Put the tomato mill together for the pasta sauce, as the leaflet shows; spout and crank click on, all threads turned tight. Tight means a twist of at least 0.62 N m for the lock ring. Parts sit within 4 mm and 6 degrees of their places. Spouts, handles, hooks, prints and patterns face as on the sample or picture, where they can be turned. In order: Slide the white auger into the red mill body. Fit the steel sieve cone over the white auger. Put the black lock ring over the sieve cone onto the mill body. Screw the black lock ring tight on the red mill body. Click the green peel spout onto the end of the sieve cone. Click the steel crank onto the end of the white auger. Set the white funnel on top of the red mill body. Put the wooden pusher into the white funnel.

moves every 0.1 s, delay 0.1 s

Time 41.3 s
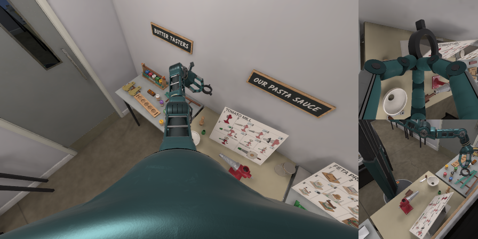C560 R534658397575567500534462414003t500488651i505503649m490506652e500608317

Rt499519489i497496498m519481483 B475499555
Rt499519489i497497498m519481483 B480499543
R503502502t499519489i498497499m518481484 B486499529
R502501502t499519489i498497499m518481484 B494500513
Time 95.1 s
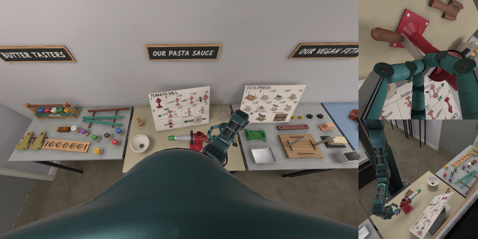C560 R549695328435575496424434501006t500500648i516509651m487508651e531633281

R500500500i460485466m539484465
Ri460485466m539484464
Ri460485466m539484464
Rt500505498i460485466m539484465
R499500500501500500500i460485466m539484465
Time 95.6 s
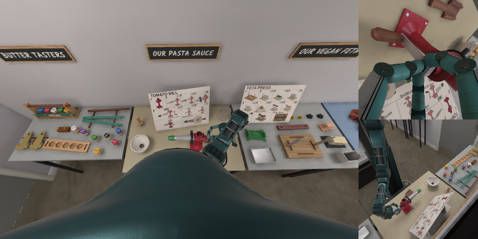C560 R548695328434575496425434501006t500500648i516509651m487508651e530633281

Ri460485466m539484465
R499500499501500500500i460485466m539484464
R499499500i460485466m539484464
Ri460485466m540484464
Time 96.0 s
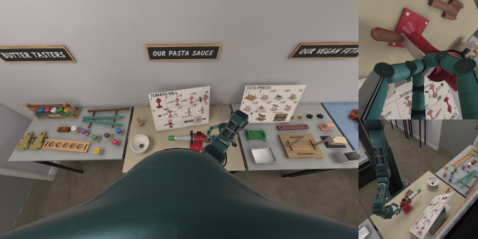C560 R548695328434575497425434500006t500500649i516509651m487508651e530634280

Ri460485466m540484464
Ri460485466m540484464
Ri459485466m540484464
R498501500i459485466m540484464
R495501499i459485466m540484464
R492502499i459485466m540485464
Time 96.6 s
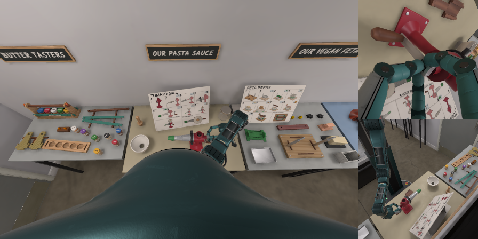C560 R547695328435576497424435500006t500500649i516509651m487508651e529634280

R489503499i459486466m540485464
R487504499i459486466m540485464
R486505499i459486466m540485464
R486505499t500520483i466480473m533481473
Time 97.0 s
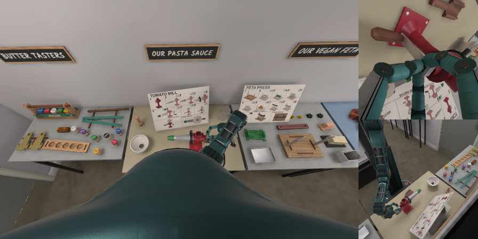C560 R546695329435576498424435500006t500499649i516509651m487508650e527635280

R485504499
hold
hold
R488503499
R490503499t500518487
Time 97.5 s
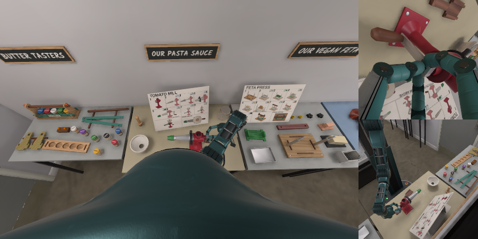C560 R545696329435576498424435500007t500501646i516509651m487508650e526635279

R495502499
R499501500
R502500500
R503500500
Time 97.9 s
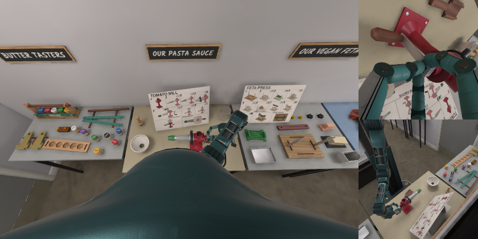C560 R548695328434575497425434500007t500502647i516509651m487508651e530633280

R503500500
R503500500
hold
hold
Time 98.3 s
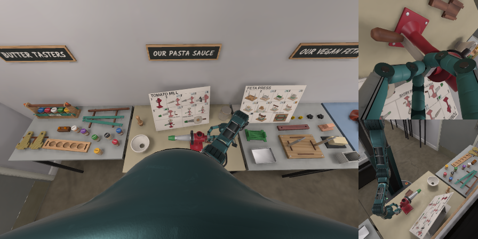C560 R548696328434575497425434500007t500502647i516509651m486508651e531633280

R502500500t500509494i481489489m519489489
R501500500t500500499i499500500m501500500
Rt500499500i501500500m499500500
R500500500t500498500
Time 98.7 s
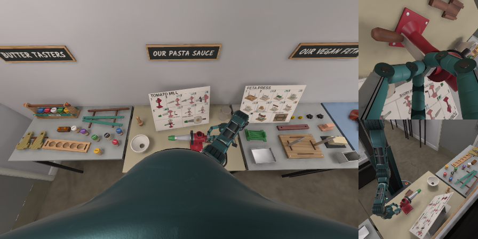C560 R548695329434575497425434500008t500501647i517510652m486508652e530633280

R499500500t500498500i501500499m499500499
Rt500497500i501501499m499501499
R502497500t500484503i508504500m492505500
R505493500t500475505i514508501m486508501
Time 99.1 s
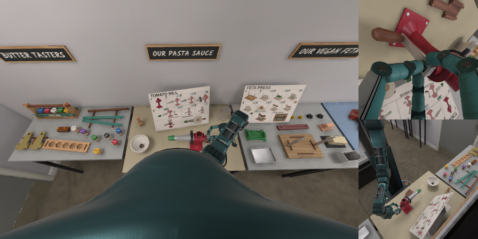C560 R548695328434575497425434500011t500499647i519511651m483510651e530633280

R507488501501499499500t500472504i516509501m484510501
R506485502501496498500t500475502i516509500m484509500
R496483503501491496500t500479501i516509500m484509500
R484483505502486494500t500481500i516509500m484509500
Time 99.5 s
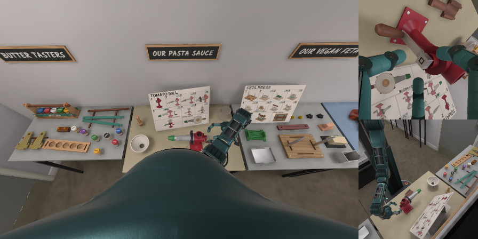C560 R550691329436576496424436497057t500468652i535520652m467519652e531633281

R468487506503480493500t500482500i516509500m484509500
R455490507504476492500t500482500i516509500m484509500
R448492506506474492500t500482500i516509500m484509500
R446493506507474494500t500482500i516509500m484509500
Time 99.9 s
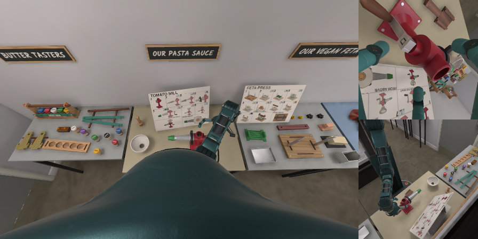C560 R538685331448584483421445472103t500443652i554531653m448530653e521637280

R445495504508476496500t500485501i514508500m484509500
R445497503509480497500t500489500m491505500
R445499500510485497500t500492500i503501500m497501500
R445501497509489496500t500497499i498499500m502499500
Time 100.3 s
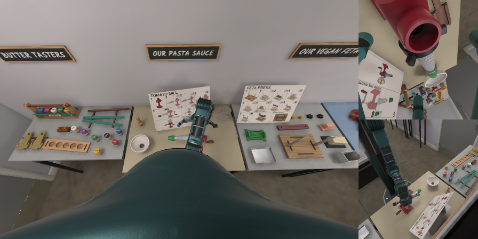C560 R515683333463590477433457439146t500423653i573542653m428541653e507642274

R445503495508494493500i497498500m502499500
R445504493508497491500i497498500
R445505492507499490500
R445506491506501489500
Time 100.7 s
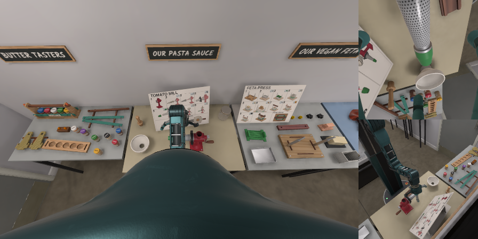C560 R488684331478597487437476427144t500420652i569540653m430540653e495646263

R445507491505502488500
R445507491505501489500
R445507491504499491500
R446507491503498493500
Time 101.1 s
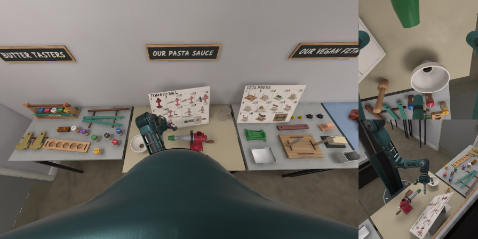C560 R467687328494600495433492426144t500420652i569540653m430540653e489646262

R453507492502497496500
R461506493502497499500
R472504495502497501500
R483502497501497502500
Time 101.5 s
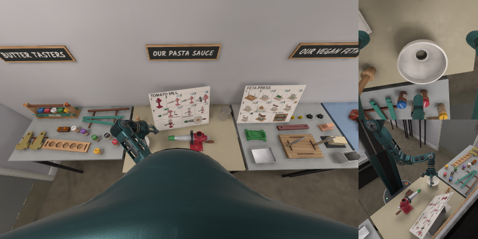C560 R446690325502600499435500424144t500420652i569540653m430540653e479643265

R492501499
hold
hold
hold
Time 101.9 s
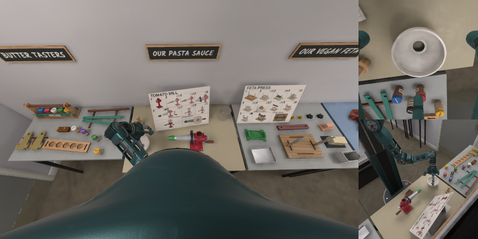C560 R441690324500600500437500422144t500420652i569540653m430540653e477643265

R497506500
R493513500
R489521501
R487528502
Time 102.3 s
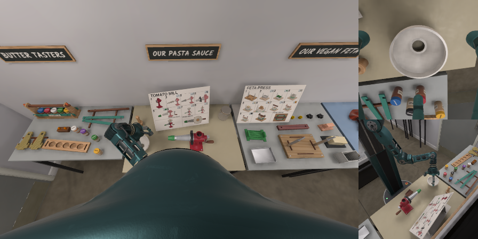C560 R439694324500600500437500422144t500420652i569540653m430540653e476642265

R490529501500500501500
R494524501
R498516500
R500509499
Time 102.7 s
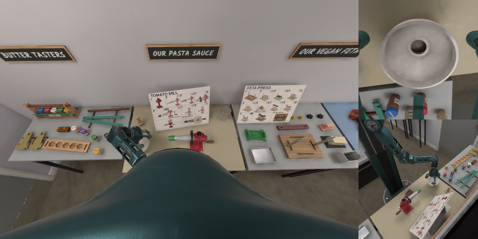C560 R436706325500600499437499422144t500420652i569540653m430540653e473641267

R500504500
hold
R500500500
hold
Rt500502501i499499500m502499500
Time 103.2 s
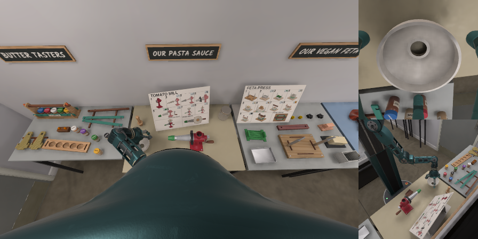C560 R435708325499600500437499422144t500420652i569540653m430540653e473641267

R500501500t500508501i494496500m507496500
Rt500511500i491495500m510494500
Rt500510499i491495499m509495499
Rt500506499i491495499m509495499
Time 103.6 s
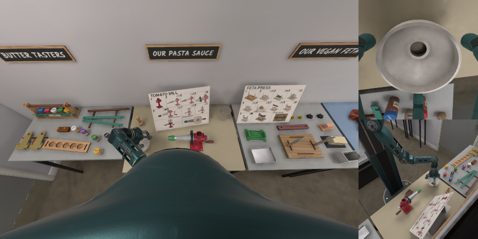C560 R435708325499600500437499422125t500429653i561535653m439535653e473641267

Rt500505500i497498500m504498500
Rt500505500i501500500m501500500
Rt500500501i491495501m509495501
Rt500510502i475486500m524486500
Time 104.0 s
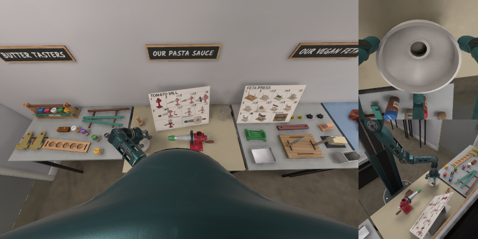C560 R435708325499600500437499422116t500434652i558534652m442533652e473641267

Rt500522501i463479495m537479495
R500497500t500526500i462478494m538478494
R501492500
R504485500501500499500
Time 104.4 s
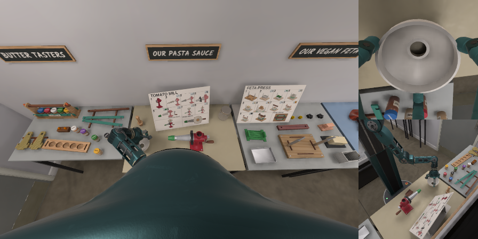C560 R435707325500600500437499422112t500434654i555532653m445532653e473641267

R509478501502500498500t500524499i464479494m537479494
R517471501503500497500t500523500i465480495m535480495
R525467502503500495500t500521500i467481496m534480496
R533465502503501494500t500520500i468482496m532481496
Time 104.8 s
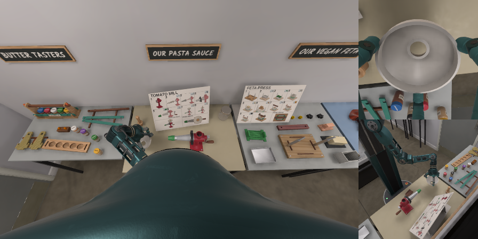C560 R441696325503600503437504422112t500434654i555532653m445532653e476642265

R538464503504503494500t500519500i470482497m531482497
R540464502503504495500t500518500i471483497m530482497
R541464502502506495500m529483497
R542466502501507495500t500517500i472483497
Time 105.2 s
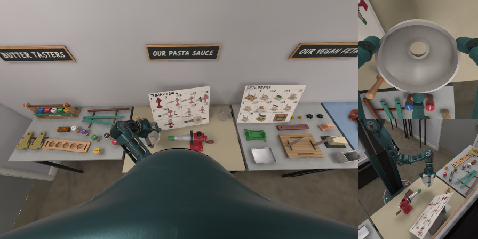C560 R460678326512599508433514427112t500434653i555532653m445532653e483645262

R543468502499507495500
R545470502498506496500
R547473503498504497500
R549478502498502498500i473484498m528483498
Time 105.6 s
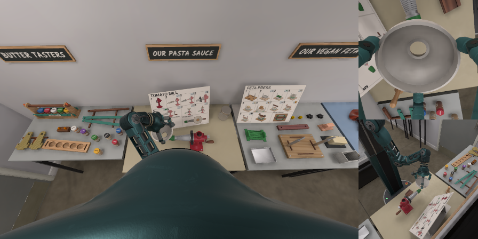C560 R478666327517598505428516432112t500434653i555532653m445532653e485645263

R551482502497500499500
R552487502497499501500
R554491502498498503500
R555495502498497505500
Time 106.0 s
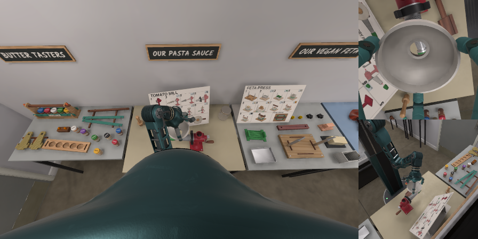C560 R500659327516599501428512431112t500434653i555532653m445532653e492645265

R554498502499497507500
R549500501500498508500
R541501501501499507500
R529501501500500505500i472483498m528483498
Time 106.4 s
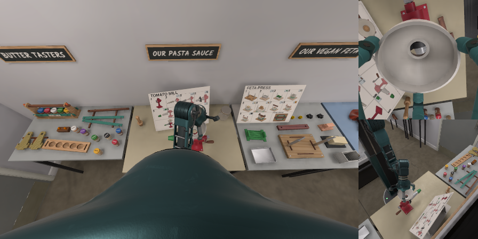C560 R522659328504600500430503428112t500434653i555532653m445532653e500645266

R519501501500500504500i473483498m528483498
R509500500i473483498m528482498
Ri473483497m528482497
Ri473483497m528482497
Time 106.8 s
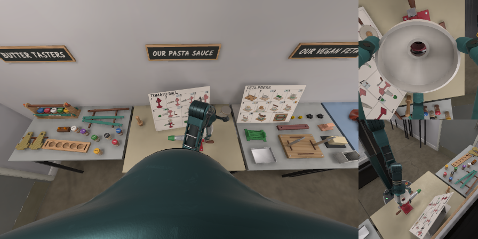C560 R530659328499600500430499428112t500434653i555532653m445532653e505645267

Ri473483498m528482498
Ri473483498m528482498
R499501500t500516501i473483498m527482498
R499501500501500499500i473483498m528482498
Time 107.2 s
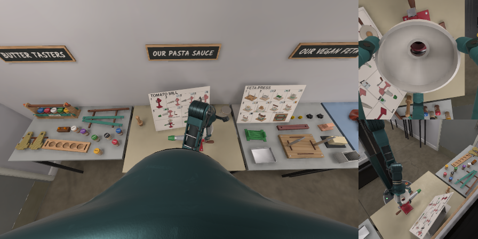C560 R529659328500600500430500428112t500434653i555532653m445532653e505645267

R499503499i473483497m528482497
R498505499501500499500t500517500i472482497m528482497
R498508499t500518500i471482497m529481497
R499511499i471482497m529481497
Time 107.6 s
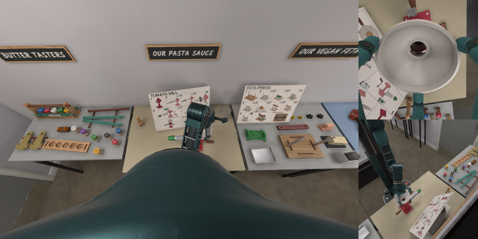C560 R529662328501600501430502428112t500434654i555532653m445532653e504646264

R500513500i471482497m529481497
R500513500i472482497m529481497
R500513500i472482497m529481497
R500512500t500517500i472482497m528481497
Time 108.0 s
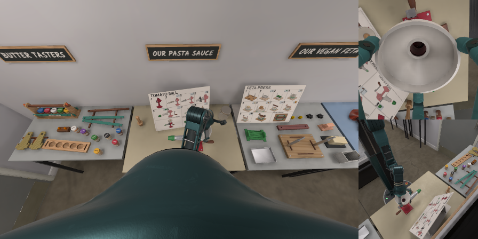C560 R529666328501600502430502428112t500434653i555532653m445532653e503646262

R499509500i472482497m528481497
R499510500i473482498m528481498
R500510500t500516501i473484498m528484498
Rt500515501i474485499m526485499
